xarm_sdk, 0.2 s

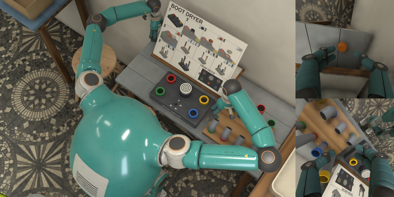R 389 -256 192, 1 1 -100, -78 63 0, 50, tips 0 -34 146, 12 33 147, -12 33 146. L 612 292 63, 1 -11 -99, 99 11 0, 46, tips 0 32 146, 12 -31 147, -12 -31 146. Base. Camera -292 -485 1701, 31 32 -89, 63 -77 -6
right.set_servo_cartesian([389.3, -255.5, 192.1, 179.9, 0.7, -128.8])
right.set_gripper_position(336)
right.move_thumb(0.0, -34.1, 145.7)
right.move_index(11.5, 33.0, 146.9)
right.move_middle(-11.5, 32.6, 146.4)
left.set_servo_cartesian([612.1, 291.7, 62.7, -180.0, 6.1, 96.2])
left.set_gripper_position(310)
left.move_thumb(0.0, 32.3, 145.5)
left.move_index(11.5, -31.0, 146.8)
left.move_middle(-11.5, -30.7, 146.1)
base.move(0.0, 0.0, 0.0)

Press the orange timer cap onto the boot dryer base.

right.set_servo_cartesian([383.0, -299.0, 199.1, 180.3, 0.1, -128.8])
right.set_gripper_position(337)
right.move_thumb(0.0, -34.4, 145.7)
right.move_index(11.5, 32.5, 146.2)
right.move_middle(-11.5, 32.1, 146.3)
left.set_servo_cartesian([612.0, 290.3, 56.7, -180.4, 6.3, 95.6])
left.set_gripper_position(312)
left.move_thumb(0.0, 32.5, 145.0)
left.move_index(11.5, -31.1, 146.1)
left.move_middle(-11.5, -31.1, 146.2)
base.move(0.0, -0.1, 0.0)
